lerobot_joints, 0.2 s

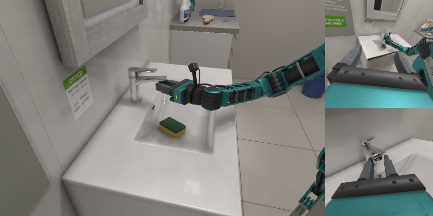R joints -12 39 14 103 -39 -72 -100, 370 -645 899, 28 -95 -13, -96 -28 0, 31. L joints 48 26 -2 141 -88 86 12, 312 64 1191, 26 -93 -26, -96 -27 1, 94. Torso joints 169. Camera 729 -57 1275, -43 -70 -57, -85 52 0
{"right_j1.pos": -12.4, "right_j2.pos": 39.0, "right_j3.pos": 14.4, "right_j4.pos": 103.3, "right_j5.pos": -39.2, "right_j6.pos": -72.5, "right_j7.pos": -99.8, "right_grip.pos": 33, "left_j1.pos": 47.9, "left_j2.pos": 25.9, "left_j3.pos": -1.7, "left_j4.pos": 141.3, "left_j5.pos": -88.0, "left_j6.pos": 86.3, "left_j7.pos": 11.5, "left_grip.pos": 100, "t1.pos": 168.8}

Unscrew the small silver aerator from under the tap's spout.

{"right_j1.pos": -21.1, "right_j2.pos": 41.2, "right_j3.pos": 18.4, "right_j4.pos": 106.5, "right_j5.pos": -36.5, "right_j6.pos": -63.2, "right_j7.pos": -97.4, "right_grip.pos": 33, "left_j1.pos": 48.0, "left_j2.pos": 25.9, "left_j3.pos": -1.8, "left_j4.pos": 141.3, "left_j5.pos": -88.0, "left_j6.pos": 86.3, "left_j7.pos": 11.6, "left_grip.pos": 100, "t1.pos": 168.8}
